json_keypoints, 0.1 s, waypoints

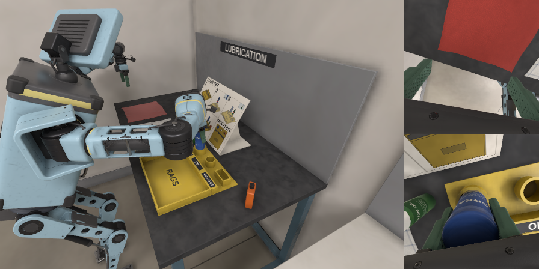R 578 -198 92, 18 -2 -98, -12 -99 0, 50. L 422 481 212, -1 0 -100, 0 -100 0, 110. Base. Camera 148 -901 629, 45 72 -53, 84 -54 -1
{"right": {"points": [557.0, -196.2, 210.0, 582.7, -163.4, 92.1, 574.3, -233.0, 91.8]}, "left": {"points": [422.8, 480.8, 331.7, 421.9, 416.1, 211.6, 421.9, 546.1, 211.9]}, "base": [0.0, 0.0, 0.000]}

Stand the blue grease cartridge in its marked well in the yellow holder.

{"right": {"points": [557.3, -196.6, 210.8, 584.2, -151.0, 93.1, 572.8, -245.4, 92.4]}, "left": {"points": [421.5, 481.7, 331.6, 421.5, 416.8, 211.5, 421.5, 546.8, 211.6]}, "base": [-0.4, 0.6, 0.000]}
